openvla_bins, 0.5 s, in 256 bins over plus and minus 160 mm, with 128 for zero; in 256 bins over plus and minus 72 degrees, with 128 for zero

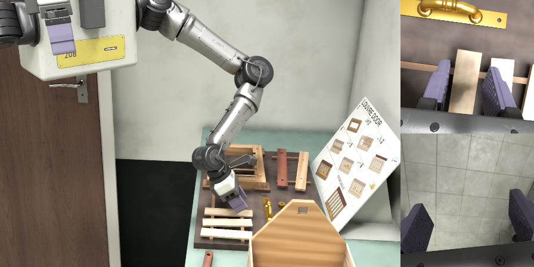R -249 -164 886, 11 94 33, 28 29 -91, 94. L 119 205 1458, 55 78 30, -6 40 -91, 41. Base. Camera 840, 2 -92 -40

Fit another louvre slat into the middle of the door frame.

128 128 128 128 128 128 255 128 140 133 128 128 128 112 128 128 128
